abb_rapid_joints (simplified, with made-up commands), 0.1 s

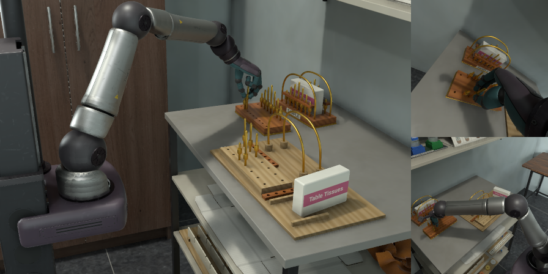R joints -36 35 -5 70 -28 50 57, 627 292 85, 0 0 -100, 99 -17 0, 5, tips 15 37 124, 24 58 126, 6 56 125, -10 42 56, -22 42 51. Torso joints 503. Base. Camera -50 -1226 668, 30 86 -41, 94 -33 0
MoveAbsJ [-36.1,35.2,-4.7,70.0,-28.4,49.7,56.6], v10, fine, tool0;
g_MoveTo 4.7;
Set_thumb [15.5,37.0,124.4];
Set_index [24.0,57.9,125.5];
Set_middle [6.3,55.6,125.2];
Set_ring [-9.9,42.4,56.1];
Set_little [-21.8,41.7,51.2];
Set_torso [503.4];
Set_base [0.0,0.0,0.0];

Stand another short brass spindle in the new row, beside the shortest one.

MoveAbsJ [-36.8,34.9,-5.5,71.0,-29.5,48.6,57.8], v40, fine, tool0;
g_MoveTo 0.0;
Set_thumb [15.6,44.1,122.4];
Set_index [23.2,53.9,124.3];
Set_middle [6.1,52.3,123.9];
Set_ring [-10.1,42.2,56.2];
Set_little [-21.1,40.9,52.0];
